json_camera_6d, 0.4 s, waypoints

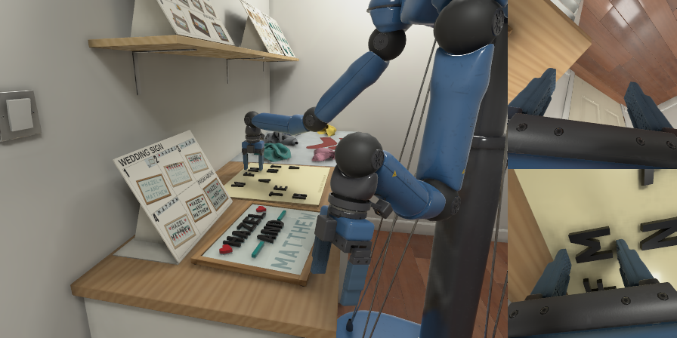R -2 -8 1577, 2 96 28, 96 6 -29, 63. L 138 195 587, -15 98 16, 30 20 -93, 94. Base. Camera 463, -2 -96 -28
{"right": {"position": [-0.002, -0.008, 1.577], "rotation": [0.294, -0.274, 0.916, 0.956, 0.064, -0.288], "gripper": 0.063}, "left": {"position": [0.138, 0.195, 0.587], "rotation": [0.944, 0.090, 0.318, 0.296, 0.200, -0.934], "gripper": 0.094}, "base": [0.000, 0.000, 0.000]}

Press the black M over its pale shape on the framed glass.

{"right": {"position": [-0.002, -0.005, 1.578], "rotation": [0.294, -0.274, 0.916, 0.956, 0.066, -0.287], "gripper": 0.039}, "left": {"position": [0.138, 0.195, 0.586], "rotation": [0.944, 0.090, 0.318, 0.296, 0.200, -0.934], "gripper": 0.094}, "base": [0.000, 0.000, 0.000]}
